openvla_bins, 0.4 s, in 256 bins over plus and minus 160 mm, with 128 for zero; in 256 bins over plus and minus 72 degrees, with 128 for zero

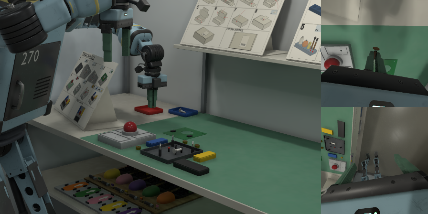R -117 -142 1391, -2 97 23, -32 22 -92, 110. L -34 -11 2098, -1 97 24, 86 -11 49, 6. Base. Camera 1362, 2 -97 -23

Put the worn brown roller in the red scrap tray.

128 128 128 128 128 128 255 124 117 209 128 120 126 0 128 128 128
